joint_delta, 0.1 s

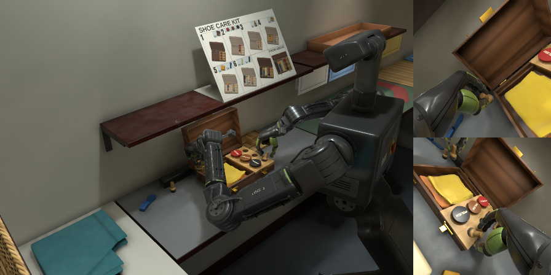R joints 50 52 -66 131 33 -81 63, 420 -152 69, 3 1 -100, 98 17 3, 28, tips 15 25 125, 23 69 125, 6 69 125, -10 41 66, -21 39 59. L joints 51 32 -48 100 37 -70 30, 578 109 111, 16 -7 -98, -92 34 -17, 5, tips 15 -36 124, 24 -57 125, 6 -54 125, -10 -43 56, -22 -42 51. Torso joints 393. Base. Camera -245 1056 913, 56 -68 -48, -79 -60 -6

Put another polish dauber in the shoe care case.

R499518507486513525483499t500500500i500500500m500500500r500500500l500500500 L500500500499500500500495t501489497i498507497m500503499r500501500l500500500
